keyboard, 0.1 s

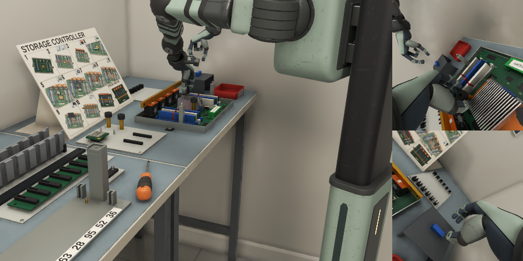R 17 344 1709, 0 100 1, -94 -1 35, 28, tips 13 19 104, 20 60 106, 5 59 105, -8 34 55. L -22 413 1488, 1 100 0, -36 1 -93, 30, tips 13 -18 105, 17 -61 106, 3 -61 105, -11 -61 102. Base. Camera 481, 1 36 93, 100 -2 0

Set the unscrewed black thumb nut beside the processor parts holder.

L> e8 x5 thumb -1 -5 0 index 0 4 0 middle 0 4 0 ring 0 2 0
